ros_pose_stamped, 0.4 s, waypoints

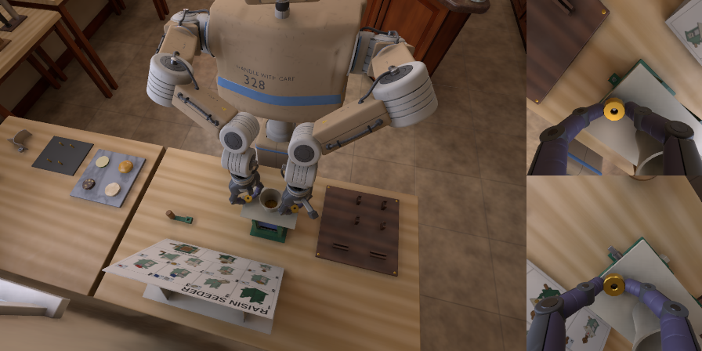R 397 -18 139, 0 0 -100, -70 72 0, 20, tips 0 -19 146, 0 18 146. L 397 129 140, 0 0 -100, 70 -71 0, 20, tips 0 19 146, 0 -18 146. Base. Camera 706 143 913, -45 -15 -88, -25 97 -4
right_pose: {position: {x: 0.3974, y: -0.0180, z: 0.1395}, orientation: {x: 0.375, y: -0.927, z: -0.001, w: 0.001}}
right_gripper: {position: 0.0202}
right_thumb: {thumb_x: 0.0000, thumb_y: -0.0188, thumb_z: 0.1458}
right_index: {index_x: 0.0000, index_y: 0.0180, index_z: 0.1462}
left_pose: {position: {x: 0.3969, y: 0.1293, z: 0.1396}, orientation: {x: 0.925, y: 0.379, z: -0.002, w: 0.002}}
left_gripper: {position: 0.0200}
left_thumb: {thumb_x: 0.0000, thumb_y: 0.0186, thumb_z: 0.1457}
left_index: {index_x: 0.0000, index_y: -0.0180, index_z: 0.1460}
base: {forward: 0.0000, left: 0.0000, turn_left: 0.000}

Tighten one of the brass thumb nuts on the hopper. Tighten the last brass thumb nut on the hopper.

right_pose: {position: {x: 0.3957, y: -0.0185, z: 0.1404}, orientation: {x: 0.625, y: -0.781, z: 0.000, w: 0.002}}
right_gripper: {position: 0.0274}
right_thumb: {thumb_x: 0.0000, thumb_y: -0.0233, thumb_z: 0.1459}
right_index: {index_x: 0.0000, index_y: 0.0204, index_z: 0.1462}
left_pose: {position: {x: 0.3963, y: 0.1286, z: 0.1405}, orientation: {x: 0.779, y: 0.628, z: -0.002, w: 0.002}}
left_gripper: {position: 0.0262}
left_thumb: {thumb_x: 0.0000, thumb_y: 0.0221, thumb_z: 0.1458}
left_index: {index_x: 0.0000, index_y: -0.0216, index_z: 0.1462}
base: {forward: 0.0002, left: -0.0001, turn_left: -0.001}
